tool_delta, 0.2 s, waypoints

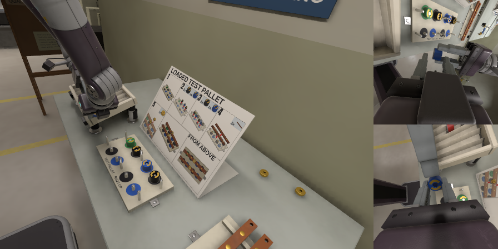R -261 355 528, -40 74 54, 80 0 60, 32. L -286 334 560, 43 69 -58, 43 -73 -54, 40. Base. Camera 514, 7 57 82, 99 -11 0

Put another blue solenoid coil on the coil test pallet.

R463503483500488500490 L514484472503507483500 B500500500
